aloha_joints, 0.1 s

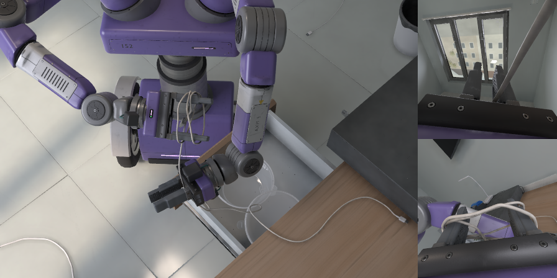R joints 30 65 58 98 48 30 81, 509 122 425, 12 99 5, 87 -8 -49, 66. L joints 3 66 -11 85 -73 -71 6, 624 17 261, 52 -86 0, 82 50 27, 22. Torso joints 172. Camera 1111 191 1410, -49 -5 -87, -6 100 -3
[0.054, 1.147, -0.185, 1.484, -1.266, -1.235, 0.109, 0.23, 0.520, 1.142, 1.011, 1.718, 0.839, 0.526, 1.408, 0.70, 0.172]

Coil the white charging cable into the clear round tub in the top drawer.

[0.057, 1.151, -0.183, 1.481, -1.265, -1.241, 0.101, 0.07, 0.520, 1.142, 1.011, 1.718, 0.840, 0.526, 1.408, 0.70, 0.172]
